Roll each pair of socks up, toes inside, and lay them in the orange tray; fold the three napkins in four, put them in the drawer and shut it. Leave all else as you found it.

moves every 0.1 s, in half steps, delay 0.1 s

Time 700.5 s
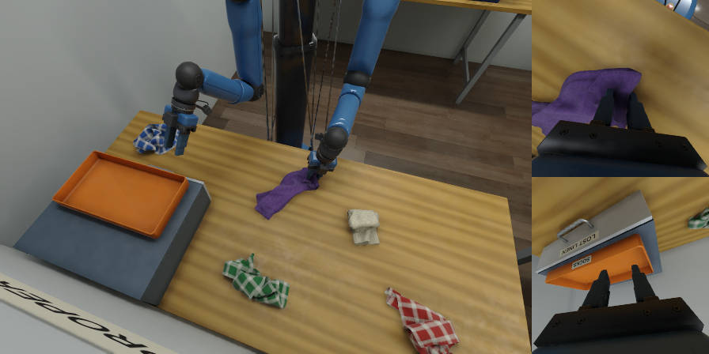C557 R424658380463579451580500439040e483663457 L540718390479598501598521496026e584662463

L496504501
L496504501501500498495
L496504501
L496504501502500501495
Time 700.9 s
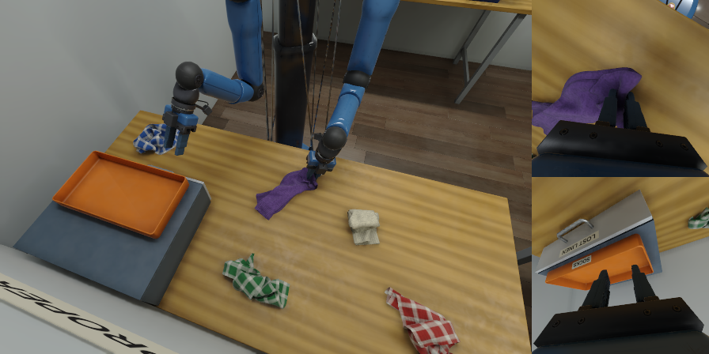C557 R424658380463579451580500439040e483663457 L539718390479598500598521496017e584662462

L494504500502500501500
L496504501501500498496
L498504501
L499504502500500500497
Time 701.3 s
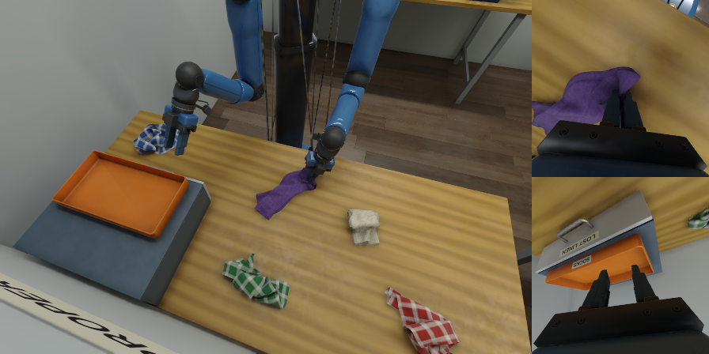C557 R424658380463579451580500439040e483663457 L538718390480598501598520496010e583662462

L499506502
hold
L499504502
L499504502502500501497
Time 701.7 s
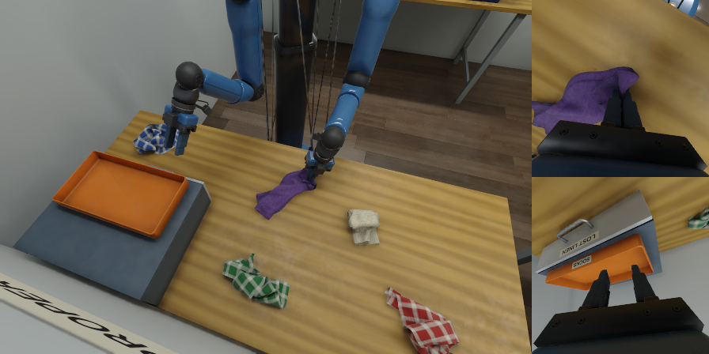C557 R424658380463579451580500439040e483663457 L538718390479598500598521496008e583662462

hold
hold
hold
L500498500501500498500
L498496501502498494500
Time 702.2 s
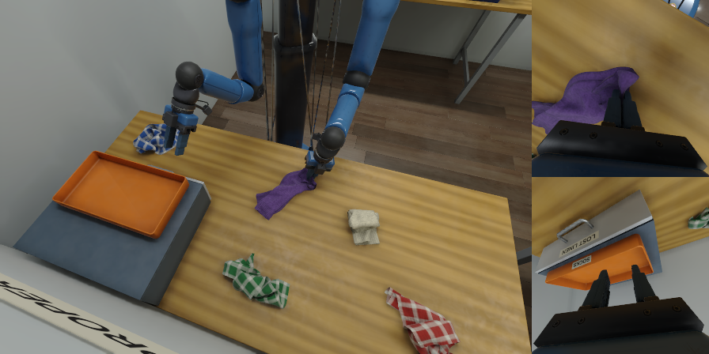C557 R424658380463579451580500439040e483663457 L538718390479598501598521496007e583662462

L496490501501496488500
L496482501501494484500
L494476500501492482500
L490472499502490480500
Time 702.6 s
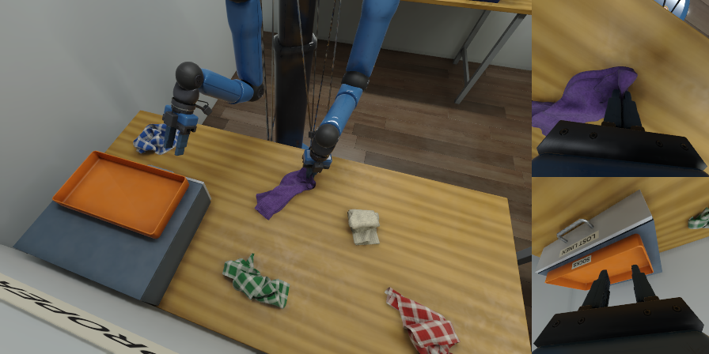C557 R424658379463579451580500439040e483663457 L537715390489599501599511499007e582662460

L484474499502490478500
L482480499502488478500
L480484498503486476500
L480484498503486476500
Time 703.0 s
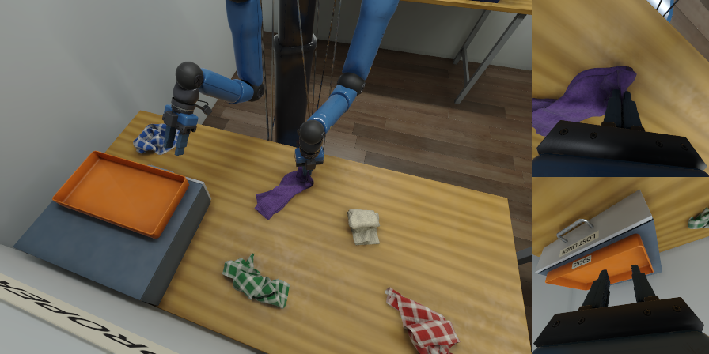C557 R424658380463579451580500439040e483663457 L534710389505600502600495508007e576661455

L478488498502484478500
L478496496502484480500
L477502493504484480500
L476504491506482481500
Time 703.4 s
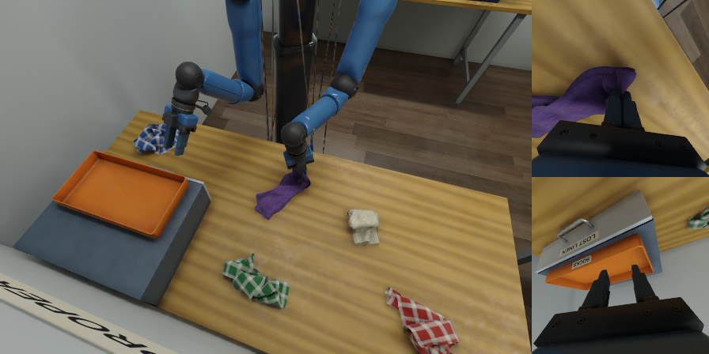C557 R424658380463579451580500439040e483663457 L529708389521598505596478519007e568658448

L476508489505482483500
L478514490504484485500
L481516493504488487500
L485514494503490490500
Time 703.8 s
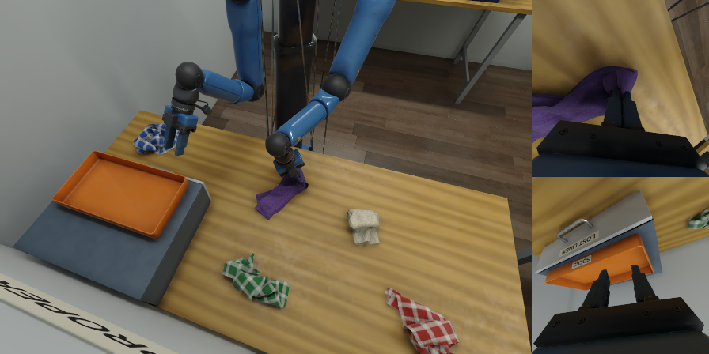C557 R424658379463579451580500439040e483663457 L524711387533594513589465530007e559652440

L491510495502492494500
L496506499501496496500
L498504499
hold
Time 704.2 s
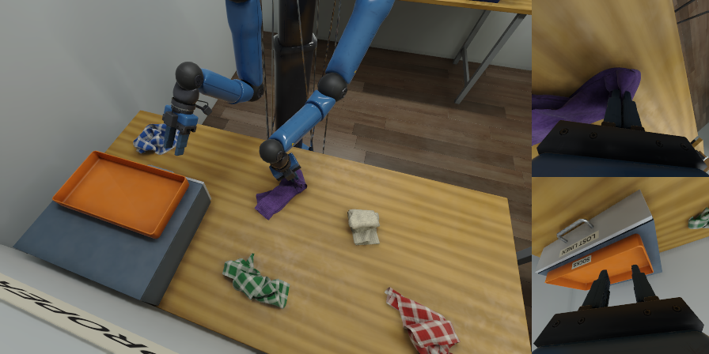C557 R424658379463579451580500439040e483663457 L522713386536592515586460533007e554648435

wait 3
L498498499
L496496499498498501500
L493494496498496501500
L489494495497496503500
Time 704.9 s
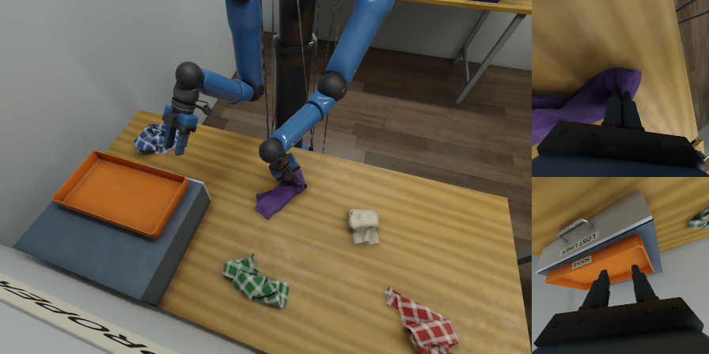C557 R424658379463579451580500439040e483663457 L521712385536592515586461534007e554648435

L486494492496496505500
L485496494496496505500
L487498494499498504500
L489502495499500504500
